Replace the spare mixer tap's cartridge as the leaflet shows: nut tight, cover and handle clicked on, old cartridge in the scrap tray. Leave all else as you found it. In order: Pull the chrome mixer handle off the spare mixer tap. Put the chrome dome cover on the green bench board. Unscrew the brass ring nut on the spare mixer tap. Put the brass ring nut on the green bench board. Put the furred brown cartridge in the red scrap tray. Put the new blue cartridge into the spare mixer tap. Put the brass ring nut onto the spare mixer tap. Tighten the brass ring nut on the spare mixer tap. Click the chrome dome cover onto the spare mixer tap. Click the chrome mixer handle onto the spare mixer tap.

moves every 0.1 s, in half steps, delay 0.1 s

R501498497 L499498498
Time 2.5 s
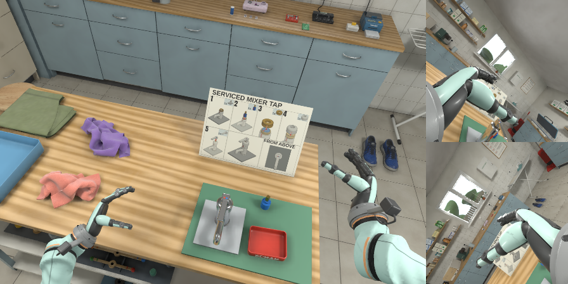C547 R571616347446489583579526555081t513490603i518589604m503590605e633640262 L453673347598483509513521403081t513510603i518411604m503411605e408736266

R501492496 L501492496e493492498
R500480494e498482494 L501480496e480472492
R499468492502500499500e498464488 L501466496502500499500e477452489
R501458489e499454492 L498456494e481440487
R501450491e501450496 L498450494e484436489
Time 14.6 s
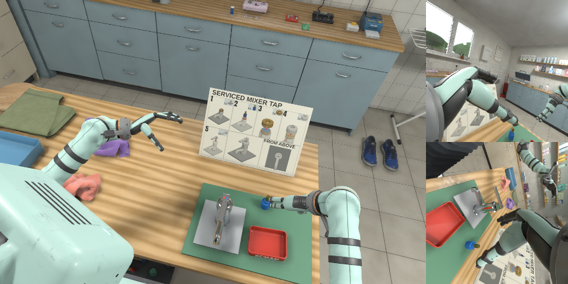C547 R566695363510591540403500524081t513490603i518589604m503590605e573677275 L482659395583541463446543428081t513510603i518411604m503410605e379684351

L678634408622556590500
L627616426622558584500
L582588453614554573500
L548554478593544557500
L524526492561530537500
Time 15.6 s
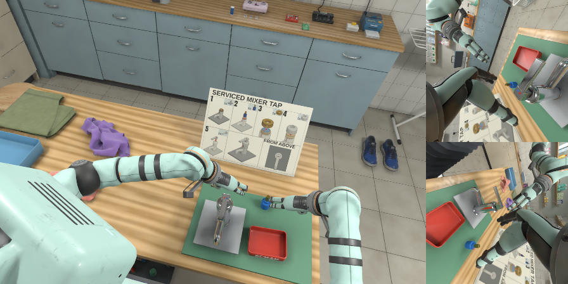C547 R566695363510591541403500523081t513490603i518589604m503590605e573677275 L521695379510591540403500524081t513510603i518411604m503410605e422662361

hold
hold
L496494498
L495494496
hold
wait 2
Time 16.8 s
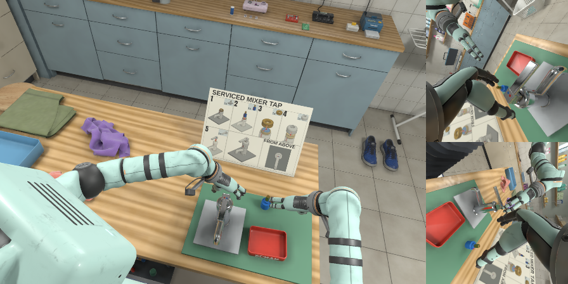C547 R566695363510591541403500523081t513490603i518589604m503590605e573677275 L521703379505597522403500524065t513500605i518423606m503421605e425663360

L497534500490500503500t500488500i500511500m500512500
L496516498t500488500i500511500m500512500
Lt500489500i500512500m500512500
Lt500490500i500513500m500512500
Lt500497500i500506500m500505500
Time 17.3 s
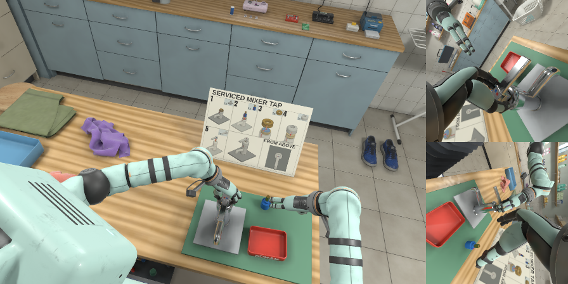C547 R566695363510591541403500523081t513490603i518589604m503590605e573677275 L521710379503599514403500524031t513483605i518440606m504440605e428665357

Lt500497500i500507500m500505500
L496498498t500496500i500501500m500500499
L496498498t500495500
Lt500491498i500508498m500504499
Lt502477492i499519493m500510497
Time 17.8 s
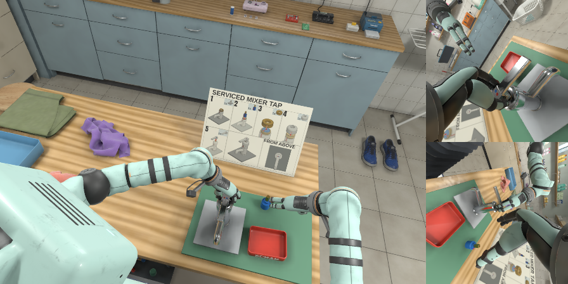C547 R566695363510591541403500523081t513490603i518589604m503590605e573677275 L521710379503599514403500524024t513479605i518444606m504443605e428665357

Lt504464483i499529487m500515495
Lt505462480i498530485m501515493
Lt505461479i499530485m501516493
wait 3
L496488498
L496480498
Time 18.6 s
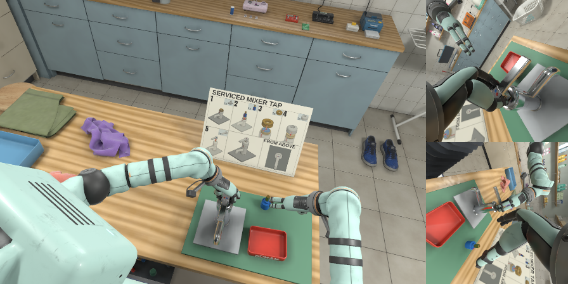C547 R566695363510591541403500523081t513490603i518589604m503590605e573677275 L521710379503599514403500524019t513477604i518446606m504445605e428665357

L496472498
L493466497
L489456498
R494498499t500502501i500498501m500497500 L478448501
R477500506t500505501i500495501m500495500 L447462501505506496500
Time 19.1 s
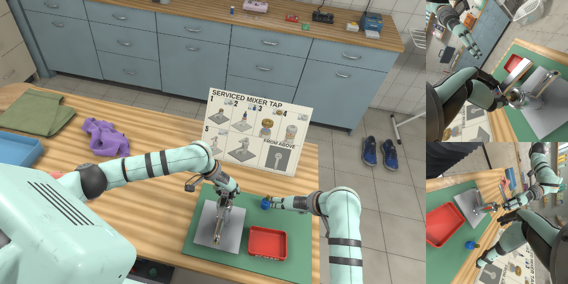C547 R566695363510591541403500523081t513490603i518589604m503590605e573677275 L519702379503599515403500524019t513478604i518446606m504445605e426663359

R455502513m500495500 L414482503511510495500
R432504519t500505500i500495500m500495500 L396492503512512496500
R418506522t500506501i500497501m500498500 L394496503512512496500
R413508523t500517502i500490502m500495501e473526532 L396500503512512496500
R413508523t500501500i500499500m500498500e469526535 L396500503512514496500
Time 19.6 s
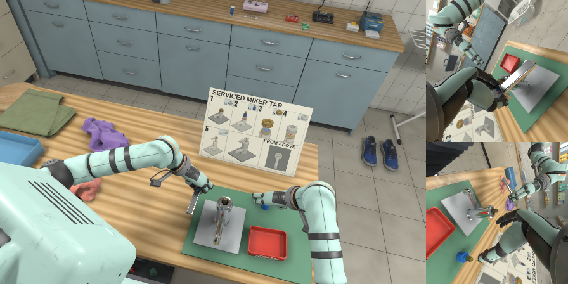C547 R551697368510591540403501524072t513498605i518582606m504583605e570680279 L496698381510596525405501532019t513478604i518446606m504446605e403666364

R414510525t500497499m500499500e468524538 L397500505512514496500e403518481
R414508525e466522539 L397500505510512497500
R416508524e465520540 L399502504510510497500
R422506522e465516537 L406500504510510497500
R437504516e471512528 L427498501508510497500
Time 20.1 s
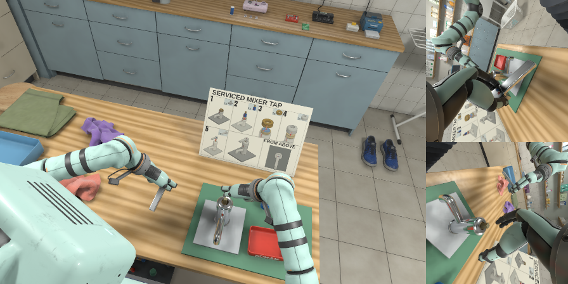C547 R528701376510591540403500524071t513498604i518581605m504581605e562687289 L469698383517592534410501543019t513478604i518446606m504446605e375670360

R458502510e478508521 L451500501506506498500
R481500504 L476500500
hold
R500498497
R500498497
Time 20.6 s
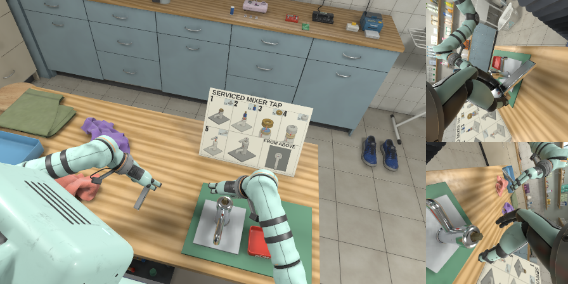C547 R520701378510591541403500524071t513497604i518581605m504581605e557688294 L460699383520591537411500546019t513478604i518446606m504446605e365670355

hold
hold
R500522497
R500548497500498500500
R500558497
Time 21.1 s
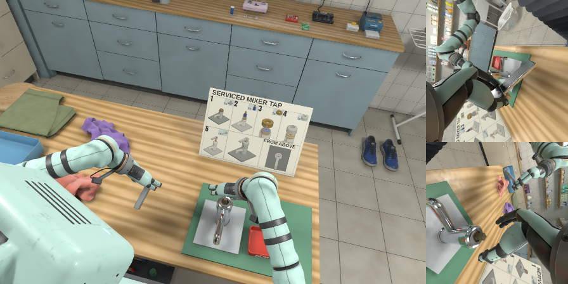C547 R520705378510591541403500523071t513497604i518581605m504581605e556689293 L460699383519591537411500546019t513478604i518446606m504446605e365670355

R500558497t500504500i500498500m500497500
R500548497t500510500i500492500m500492500e476522488
R499532498t500513500i500489500m500488500
R498514497t500513500i500489500m500488500
R499502498500500500500t500501500i500489500m500489500
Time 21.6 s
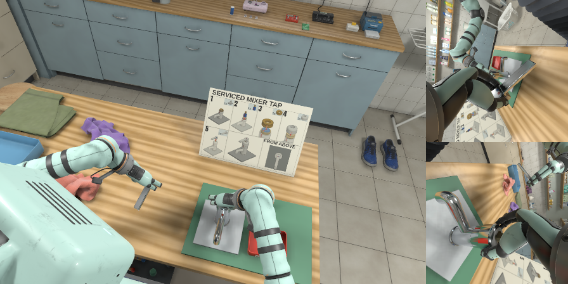C547 R520719378509591540403500523054t513506604i518572606m504572605e551695289 L460699383519591537411500546019t513478604i518446606m504446605e365670355

Rt501510500i500497500m500500499
Rt502527496i500488499m500496499
Rt504543488i499479496m500491497
Rt504543486i499476495m500488497
Rt504544484i499472493m500484496
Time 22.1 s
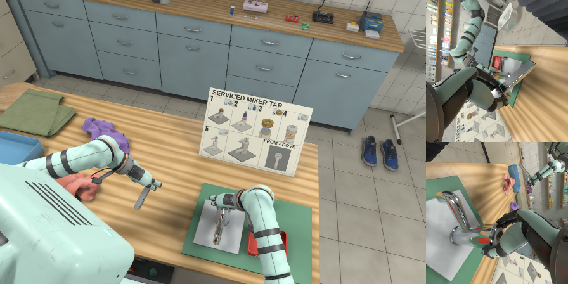C547 R520719378509591540403500523048t513509604i518570606m503570605e551695289 L460699383519591537411500546019t513478604i518446606m504446605e365670355

hold
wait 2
R497488500
R497478500
R497460500
R500448497 L498496497
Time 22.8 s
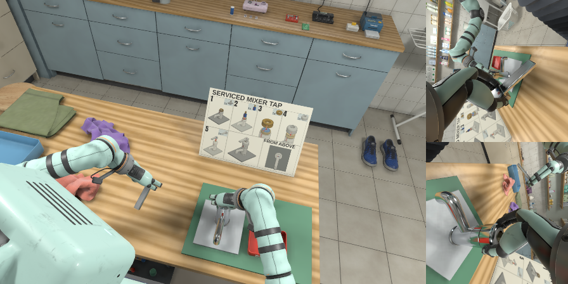C547 R520717378509591540403500523048t513510604i518569606m503570605e552694289 L460699383519591537411500546019t513478604i518446606m504446605e365670355

R513432498
R532428499e532468517
R563468499e526480498
R590514499e522490482
R602536498t502543484m501484496e515494479
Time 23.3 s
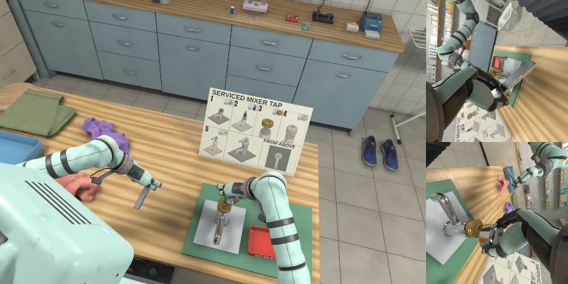C547 R528703378509591540403500523047t513510604i518570606m503570605e559688291 L459699383520591537411500546019t513478604i518446606m504446605e365670355

R604542497e511496485
R602542498e510494493
R600542499e508492501
R600542499e507488510
R596546497
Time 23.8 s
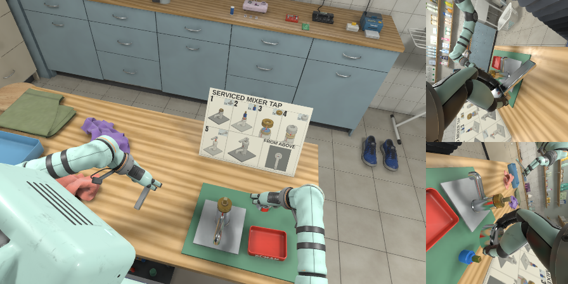C547 R557715378508591541403499522047t511510604i518569606m503570605e563686288 L460699383519591537411500546019t513478604i518446606m504446605e365670355

R574564496
R548584498
R522588499
R504580499
R498560497
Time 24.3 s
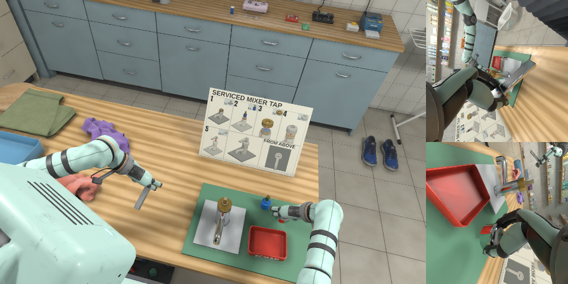C547 R574735378508591541403498522047t511510604i518569606m503570605e560685294 L460699383519591537411500546019t513478604i518446606m504446605e365670355

R496538498
R496518498t506543484
hold
Lt506461479m500515494
hold
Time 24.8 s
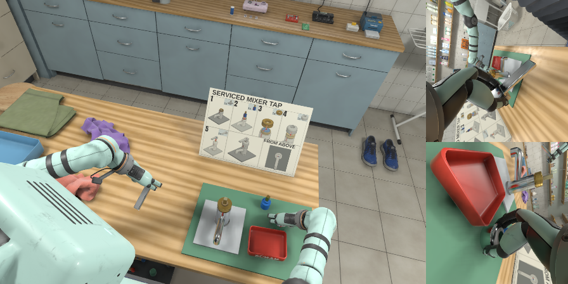C547 R574745378509591541403499522047t511510604i518569606m503570605e558686297 L460699383519591537411500546019t513478604i518446606m504446605e365670355

R499498498t504534492i499478496m501488498
Rt501512499i500492500m500496500
Rt500499500i500501500m500501500
Rt500499500i500501500m500501500
Rt500499500i500502500m500502500
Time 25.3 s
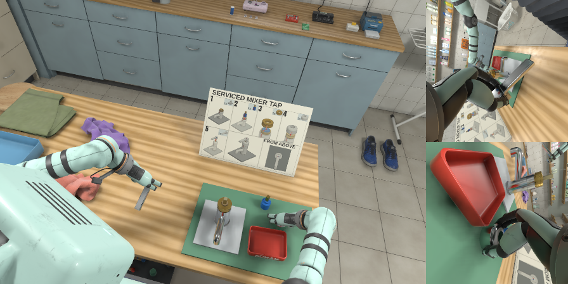C547 R574745378509591540403500523050t511508604i518570606m503571605e558686298 L460699383519591537411500546019t514478605i517446606m503446605e365670355

Rt500499500i500502500m500502500
Rt501495499i500505500m500506500
Rt501490500i500511500m500510500
Rt501489500i500511500m500512500
Rt501493500m500507499
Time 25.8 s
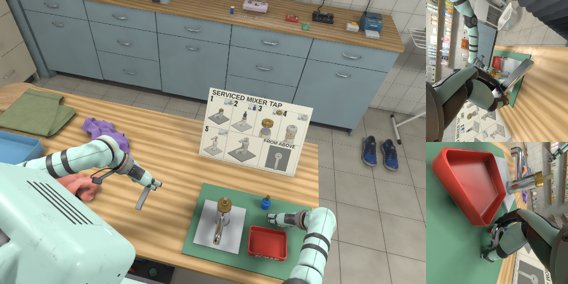C547 R574745378509591540403500523067t512500604i518580606m503579606e558686298 L460699383519591537411500546019t514478605i517446606m503446605e365670355

Rt501498500i500500499m501501500
R499492498t500501500i500497500m501498500
R499468498t500501500
R496444498500502500500t500504500m500497500 Lt503460479m501514494
R483436497498514501500t500506500i500496500m500495500
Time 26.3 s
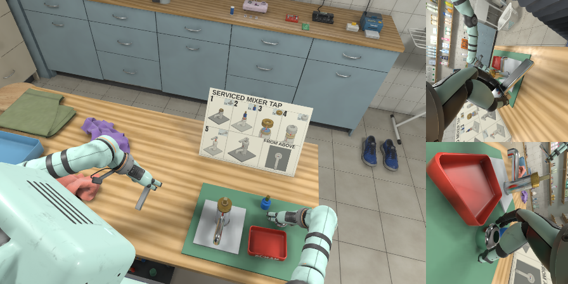C547 R574741378509591540403500523073t513497604i518582606m504582605e558686296 L460699383519591537411500546019t514478605i517446606m503446605e365670355

R470436499496530505500t500506500
R454446501493552507500t500505500m500495500
R442456502491572511500i500497500m500496500e483532453
R431460503489584513500i500496500e471536464
R425460505489588513500t500505500i500498500m500499500e458536483
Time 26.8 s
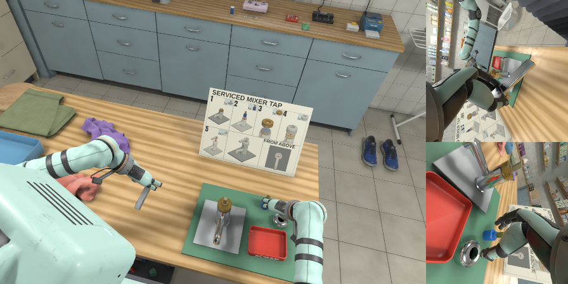C547 R564727378520594527423498564060t513504604i518577606m504576605e559691284 L460699383519591537411500546019t513478604i517446606m503446605e365670355

R425460505491590514500t500513500i499494500m500497500e445536505
R426460504491592514500t500502500i499500500m500499500e427536525
R428460503496592515500t500496500i500500499e408538537
R430460502502592516500t500493500i500502500e395534539
R428462500505590516500e416516544
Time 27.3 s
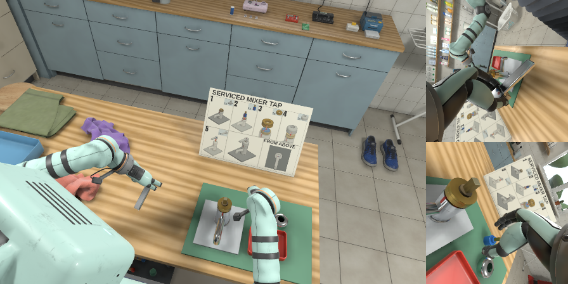C547 R544717379518598502500498600054t513507605i517574605m504574605e541701286 L460699383519591537411500546019t513478604i517446606m503446605e365670355

R428462500506588515500e441500548
R436466500505582514500e443494551
R443468499504574512500e435490550
R453474500503560510500e424490542
R463478500502548506500e433490534
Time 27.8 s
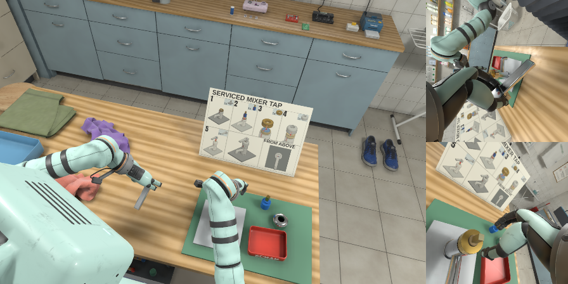C547 R526708379504600500570498571057t513505605i517574606m504574605e522703298 L460699383519591537411500546019t513478604i517446606m503446605e365670355

R473486497501534504500e459490525
R483490497500522503500e478490518
R492494499500510503500e491494511
hold
R500498497500500500500
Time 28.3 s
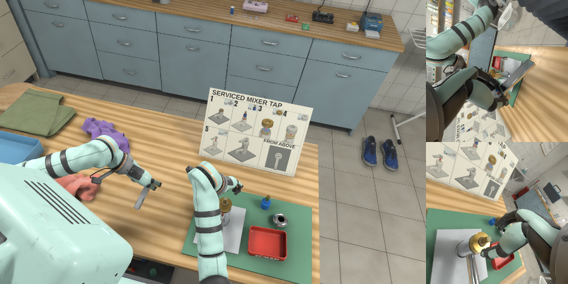C547 R520705380500600500585500553057t513505605i517574606m504574605e511701304 L459699383520591537411500546019t513478604i517446606m503446605e365670355

hold
R500500497500502500500
R500508497500510500500e502498503
R502516496500522500500e502496503
R503524498500534500500e497494507
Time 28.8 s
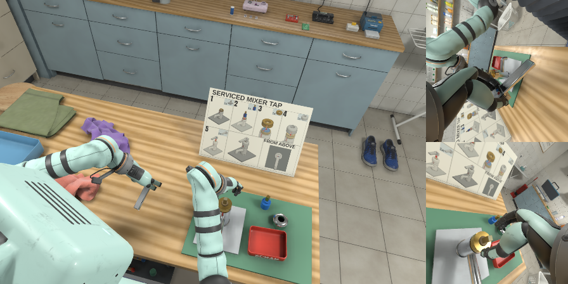C547 R520707379500600500588500548057t513505605i517574606m504574605e511701304 L459699383519591537411500546019t513478604i517446606m503446605e365670355

R502532499500540500500e493494510
R500532497500536500500e491496511
R500526497500530500500t500503500i500499500m500497500e494496509
R500522497502520499500t500505500i500497500m500495500e502496506
R500522497t500505500i500494500e510500500
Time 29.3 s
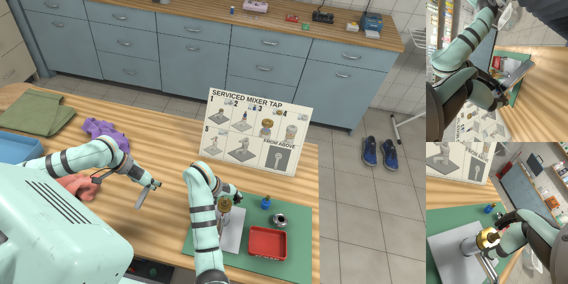C547 R520715379500600500598500518055t513506605i517574606m504573605e509699306 L459699383520591537411500546019t513478604i517446606m503446605e365670355

R502514496500502500500t500505500i500490500m500495500e509500499
Rt500504500i500496500m500495500
Rt500499500i500496500m500495500
Rt500504500m500499500
Rt500513499i500492499m500498499
Rt501521497i500488498m500495499
Rt501521496i500488497m500494498
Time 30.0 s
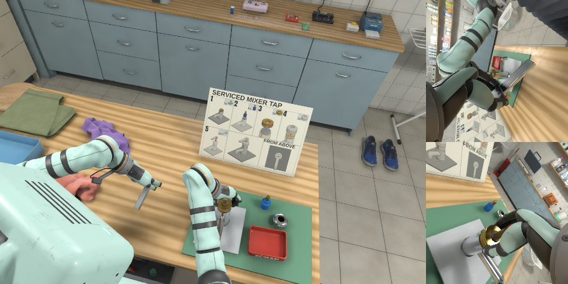C547 R521718379500600500599500516043t513511605i518566606m504567605e510699306 L459699383519591537411500546019t513478604i517446606m503446605e365670355

Rt501522495i500486497m500492498
hold
Rt501521496i499485498
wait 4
R503496498
hold
hold
R502494499500456500500
R502494499500410500500e631504467
R502496496501394502500
R502496496500392503500
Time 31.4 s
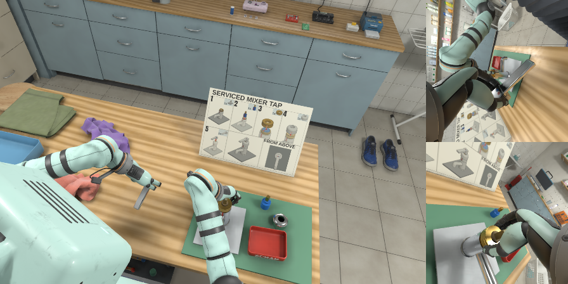C547 R521718380501600500588499547042t513511605i517565606m503566605e524700302 L459699383520591537411500546019t513478604i517446606m503446605e365670355

R500496497498392501500
R500496497498392501500
R500496497500392503500t499522496i500487497
R501496494500390503500
R502496496500392503500
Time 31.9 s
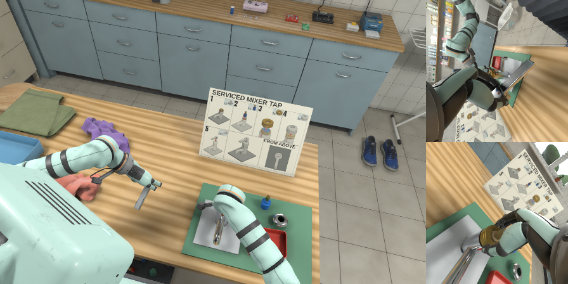C547 R520718379501600500506500600042t514511605i517565606m503565605e559687295 L460699383520591537411500546019t513478604i517446606m503446605e365670355

R502496496500394503500
R503496498500394503500
R503496498500392503500e496474545
R503496498500392503500
R502496499500392503500
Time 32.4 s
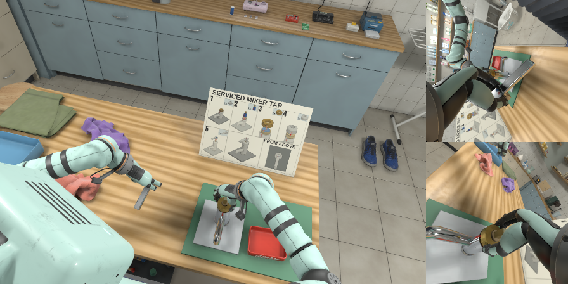C547 R520718379501600500418501557042t513512605i518566605m503566605e567673300 L459699383519591537411500546019t513478604i517446606m503446605e365670355

R502496499500392500500 Lt503461479i499529486m501515493
R502496499500392500500
R502496499500392500500
R500496500500394500500
R499496498499392498500
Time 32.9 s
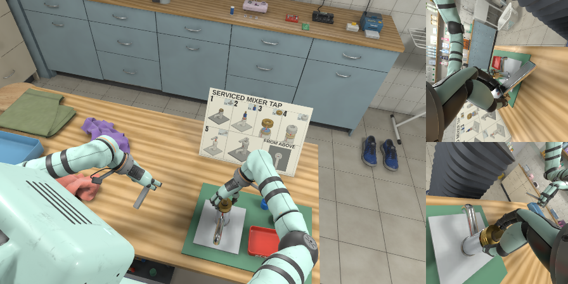C547 R521718379499600500408500460042t513512605i518566605m503567605e556667320 L460699383519591537411500546019t511478604i517447606m503446605e365670355

R499496498499400498500t499516497i500489498m501494499
R499496498499436498500t500506500i500496500m500498500
Rt500499500i500501500m500501500 Lt507460479
R500496497502494499500t500499500i500502500m500501500
R500496497500504500500t500499500i500502500m500502500
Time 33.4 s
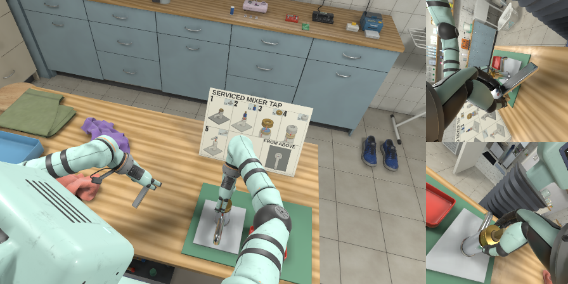C547 R521718379500600499454499411044t513510605i518567605m504567605e543661332 L459699383520591537411500546019t509479604i517448606m503446605e365670355

R500496497500542500500t500498500i500502500m500503500
R499498496500584500500t500494500i500505500m500506500
R499498496500604500500i500506500m500506500 Lt508460479
R500496497501608502500t499496500i500504500m500503500
R500496497501608502500m500501500
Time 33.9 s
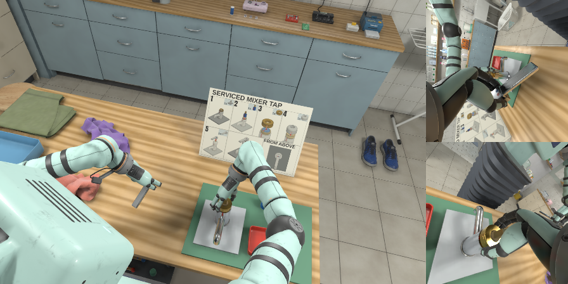C547 R521718379501600499416500445055t513505605i518573605m504573605e552665324 L459699383520591537411500546019t510479604i517447606m503446605e364670355

R500496497501608502500
R499496498501608502500
R499498498501608502500t500501500e538522426 Lt508459478
R499498498501608502500
R499496498503608500500e517518448
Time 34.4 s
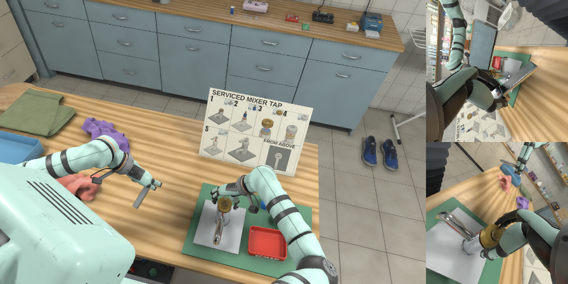C547 R521718379501600499410501543058t513504605i518574605m504574605e567672303 L460699383519591537411500546020t511479604i517447606m503446605e364670355

R497496500503608500500
R497496500503608500500
R497496500503608500500e461554494
R497496500503608500500
R497496500502608499500
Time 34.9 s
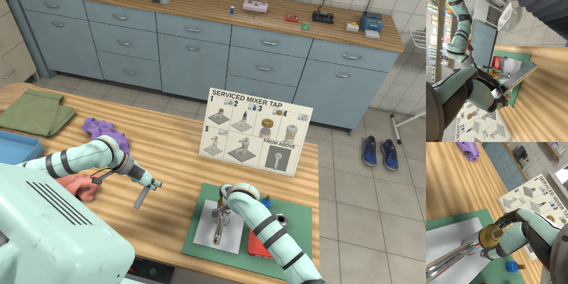C547 R521718379500600499490501600057t513504605i518574605m504574605e565680295 L460699383519591537411500546019t511479604i517447606m503446605e365670355

R498494501500610497500
R500494500502610496500
R499496498502608496500t500502500i500497500m500497500
R499496498500608497500t500507500i500492500m500492500
R498498497499602496500t500501500i500499500m500499500
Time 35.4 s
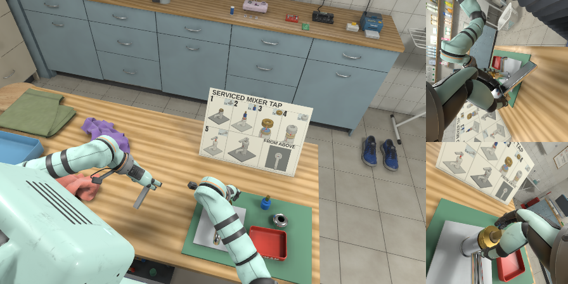C547 R521718380498600501580501560056t513505605i518574605m504574605e536697302 L460699383519591537411500546019t511479604i517447606m503446605e365670355

R496498495499564496500t500506500i500497500m500499500
Rt501512499i499494500m500499500
R502498496t501521497i499486499m500493499
R504498495499500498500t501519497i499487499m500492499
Rt501521496i500486498m500491499
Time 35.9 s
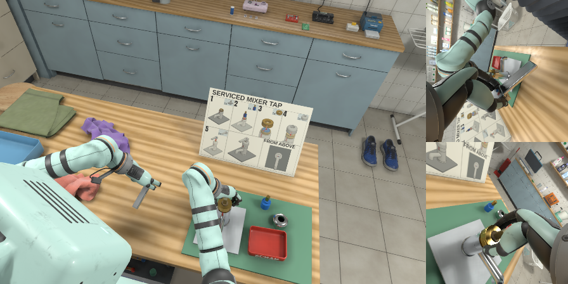C547 R520718380500600500599500516044t513512605i518567606m504569605e514699307 L459699383520591537411500546019t511479604i517447606m503446605e365670355

hold
R502498496500492500500m500493499 Lt508459478
R503496498502456499500
R502496499501416502500e640490475
R502498496498396501500
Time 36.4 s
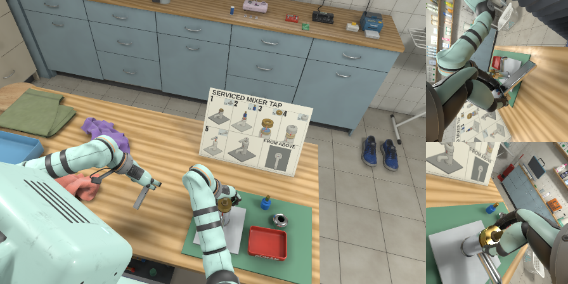C547 R520718380501600500595499530042t513512605i518566606m503567605e519700305 L459699383520591537411500546019t513479604i517447606m503446605e365670355

R502498496498392501500
R502498496500392503500
R502498496500390503500
R502498496498390501500
R502498496500392503500t498521496
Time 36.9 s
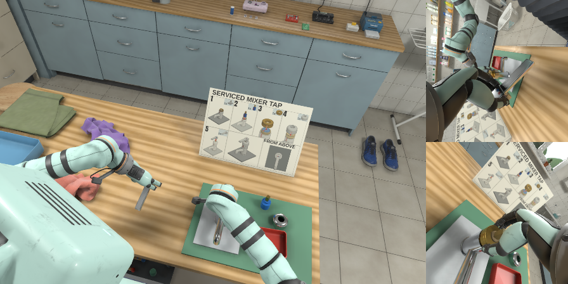C547 R520718379501600500526500597042t515512605i518566606m503566605e558686297 L459699383520591537411500546019t514479604i517447606m503447605e365670355

R502498496500392503500
R503498498500392503500
R504498499500394503500
R504498499500394503500e490480541
R503498500498394501500 Lt504459478m501513494
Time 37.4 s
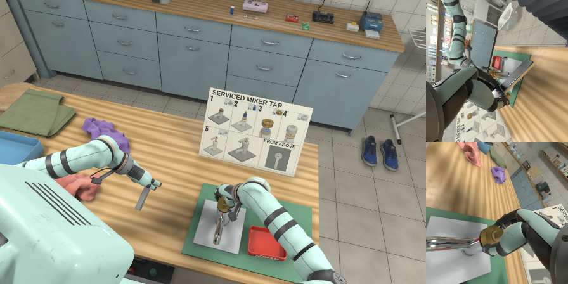C547 R520718379501600500431500573042t513512605i518566606m503567605e571670299 L460699383519591537411500546019t515479604i517447606m503447605e365670355

R503498500500392500500
R502498499500392500500
R500498500498392501500
R500498500500392500500
R500496500500392500500
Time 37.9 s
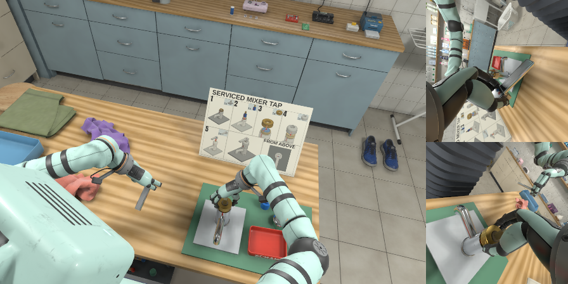C547 R521718378499600500402499480042t513513605i518566606m503567605e560666316 L460699383519591537411500546019t514479604i517447606m503447605e365670355

R498496501499392498500
R497498500500400497500t499515497i499490498m501494499
R497496500500436497500t499505500i500496500m500498500 Lt503459479
R497496500499474498500t500499500i500501500m500501500
R498498497500492500500t500499500i500501500m500501500
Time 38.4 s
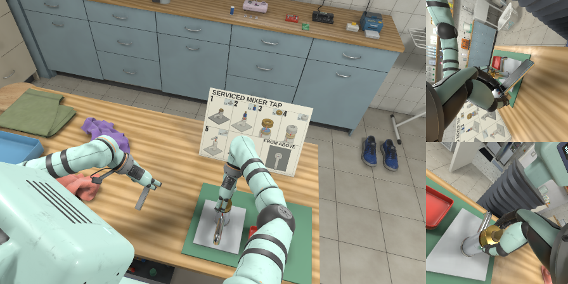C547 R521717379500600500452499412043t513512605i518566605m503568605e544660332 L460699383519591537411500546019t514479604i517447606m503447605e365670355

R498498497502504499500t499499500i500502500m500502500
R499498498502544499500t499499500i500502500m500503500
R498496497500586500500t499495500i500506500m500506500
R499496496501604502500t500494500i499507500
R502496496501608502500i499505500m500503500
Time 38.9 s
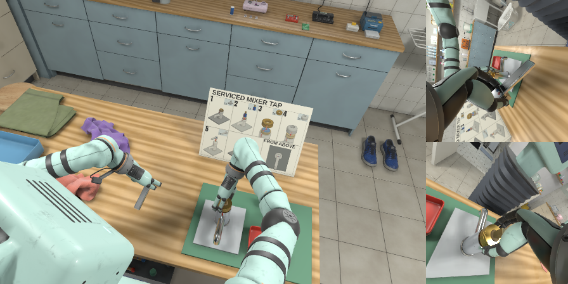C547 R520718379501600500429500430050t513508605i519570606m503571606e549662328 L459699383520591537411500546019t513479604i517447606m503447605e364670355

R502496496501608502500t500498500i499501500
R500498497501608502500
R499498498501608502500
R497496500501608502500
R497496500501608502500
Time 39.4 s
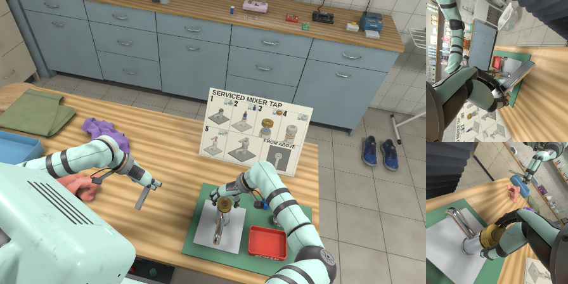C547 R521718379501600499403501525058t513504605i517574606m503574605e566668307 L460699383519591537411500546019t513479604i517447606m503447605e364670355

R499496498502608503500e520510453
R498496497503606500500
R496496498503606500500
R496496501503608500500e463556497
R498496501503610500500
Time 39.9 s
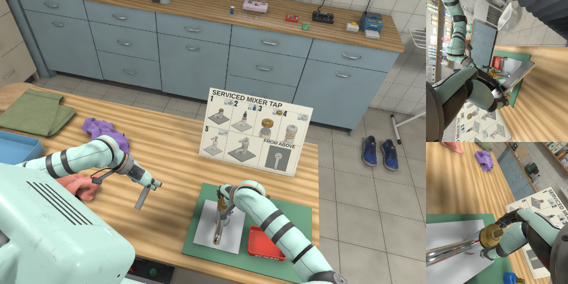C547 R521718379500600499470501595058t513504605i517574606m503574605e570672297 L460699383519591537411500546019t513479604i517447606m503447605e365670355

R500496503503610498500
R498496501502608496500
R500494500500608497500
R499496498500610497500t500502500i500499500m500497500 Lt503460479
R499496498500610497500t500507500i500493500m500492500
